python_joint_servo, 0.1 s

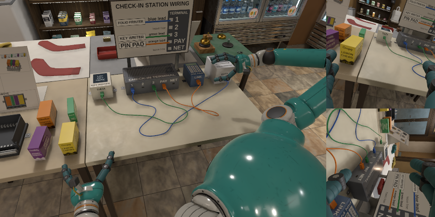R joints 86 142 -69 127 19 38 83, 434 -322 221, 64 71 -31, 18 25 95, 90, tips 0 -54 145, 12 52 147, -12 53 147. L joints -8 53 46 141 -90 32 -92, 433 331 139, 87 -48 -11, -45 -87 21, 126, tips 0 75 145, 12 -74 147, -12 -74 147. Torso joints 371. Base. Camera 7 422 721, 53 -52 -67, -68 -73 3
right.servo_j([1.494, 2.470, -1.209, 2.210, 0.323, 0.670, 1.448])
right.gripper.move(0.090)
right.move_thumb(0.000, -0.054, 0.145)
right.move_index(0.012, 0.052, 0.147)
right.move_middle(-0.012, 0.053, 0.147)
left.servo_j([-0.140, 0.926, 0.807, 2.455, -1.564, 0.557, -1.605])
left.gripper.move(0.126)
left.move_thumb(0.000, 0.075, 0.145)
left.move_index(0.012, -0.074, 0.147)
left.move_middle(-0.012, -0.074, 0.147)
torso.move(0.371)
base.move(0.000, 0.000, 0.000)

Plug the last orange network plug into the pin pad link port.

finish()
